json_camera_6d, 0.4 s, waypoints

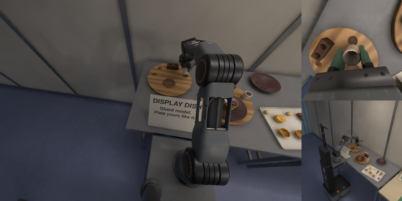R 249 -227 771, 24 33 91, 66 63 -40, 41. Base. Head 9 57. Camera 643, 0 -54 -84
{"arm": {"position": [0.249, -0.227, 0.771], "rotation": [0.711, -0.700, 0.067, 0.661, 0.633, -0.403], "gripper": 0.041}, "base": [0.000, 0.000, 0.000], "head": [0.164, 1.003]}

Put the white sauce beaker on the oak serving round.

{"arm": {"position": [0.252, -0.226, 0.778], "rotation": [0.711, -0.700, 0.066, 0.661, 0.633, -0.404], "gripper": 0.037}, "base": [0.000, 0.000, 0.000], "head": [0.164, 1.003]}
